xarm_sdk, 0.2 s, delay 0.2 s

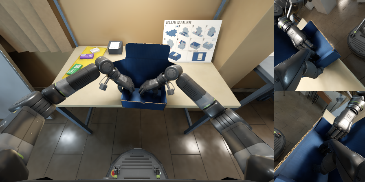R 469 -71 797, 0 0 -100, 9 100 0, 53, tips 15 14 124, 21 84 125, 4 80 125, -13 81 122, -27 84 109. L 482 76 819, 11 13 -99, 8 99 14, 19, tips 16 -37 123, 21 -72 125, 4 -72 125, -13 -70 121, -27 -72 109. Base. Head 0 49. Camera 104 2 1336, 60 0 -80, 0 -100 0
right.set_servo_cartesian([469.1, -70.9, 797.0, -179.8, -0.2, 175.1])
right.set_gripper_position(472)
right.move_thumb(14.7, 13.8, 124.3)
right.move_index(20.6, 83.9, 125.0)
right.move_middle(4.3, 80.3, 124.6)
right.move_ring(-12.7, 81.3, 121.8)
right.move_little(-27.5, 84.1, 109.2)
left.set_servo_cartesian([482.3, 75.6, 819.4, 171.9, 5.4, 174.4])
left.set_gripper_position(170)
left.move_thumb(15.8, -37.3, 123.0)
left.move_index(20.6, -71.5, 124.8)
left.move_middle(3.9, -71.5, 124.6)
left.move_ring(-12.7, -70.2, 121.1)
left.move_little(-27.4, -72.5, 109.3)
base.move(0.0, 0.0, 0.0)
head.move(0.0, 48.8)

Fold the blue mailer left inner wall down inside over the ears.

right.set_servo_cartesian([467.1, -73.6, 785.1, -179.5, -0.6, 175.2])
right.set_gripper_position(480)
right.move_thumb(14.8, 12.8, 124.3)
right.move_index(20.8, 83.0, 125.3)
right.move_middle(4.3, 81.1, 124.8)
right.move_ring(-12.7, 80.8, 121.8)
right.move_little(-27.5, 83.4, 109.3)
left.set_servo_cartesian([481.6, 74.1, 819.3, 177.7, 5.4, 174.8])
left.set_gripper_position(11)
left.move_thumb(18.8, -64.4, 110.0)
left.move_index(20.1, -59.1, 121.9)
left.move_middle(4.1, -65.6, 122.7)
left.move_ring(-12.7, -66.4, 120.2)
left.move_little(-27.4, -72.0, 109.3)
